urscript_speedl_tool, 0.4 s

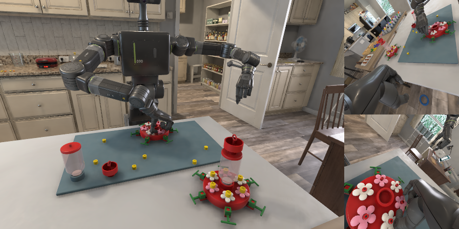R -42 419 757, -1 100 0, 89 1 46, 25, tips 16 19 106, 17 75 107, 6 44 65, -10 42 58, -22 41 53. L 350 298 898, -1 100 0, 46 1 89, 16, tips 15 -25 125, 15 -69 125, 6 -43 74, -10 -41 65, -22 -39 60. Base. Camera 462, 1 39 92, 100 -2 0

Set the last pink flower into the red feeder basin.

speedl(in_tool([-0.002, 0.000, -0.015, 0.00, 0.00, 0.00]), a=5) # right
rq_move(181) # right
set_thumb([0.001, -0.003, 0.000]) # right
set_index([-0.003, -0.002, 0.001]) # right
set_middle([0.000, 0.000, 0.000]) # right
set_ring([0.000, 0.000, 0.000]) # right
set_little([0.000, 0.000, 0.000]) # right
speedl(in_tool([0.000, 0.000, 0.000, 0.00, 0.00, 0.00]), a=5) # left
rq_move(212) # left
set_thumb([0.000, 0.000, 0.000]) # left
set_index([0.000, 0.000, 0.000]) # left
set_middle([0.000, 0.000, 0.000]) # left
set_ring([0.000, 0.000, 0.000]) # left
set_little([0.000, 0.000, 0.000]) # left
set_base([0.000, 0.000, 0.000])
